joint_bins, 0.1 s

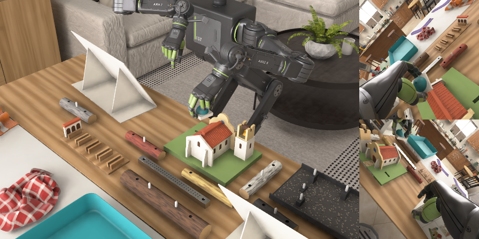R joints 107 13 -78 123 73 -95 90, 365 59 980, 1 0 -100, 94 34 1, 22, tips 15 21 124, 15 73 125, 6 43 74, -10 40 66, -21 39 60. L joints 91 70 -68 96 82 -76 17, 547 374 979, 1 -1 -100, -99 17 -1, 48, tips 15 -15 124, 23 -78 125, 6 -78 125, -10 -43 55, -22 -42 51. Torso joints 299. Base. Camera 1447 1189 1789, -57 -59 -57, -72 70 0

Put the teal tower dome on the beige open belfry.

128 128 128 128 128 128 128 58 128 128 128 128 128 128 128 128 128 128 128 128 128 128 128 128 128 128 128 128 128 128 90 128 128 128 128 128 128 128 128 128 128 128 128 128 128 128 128 122 129 137
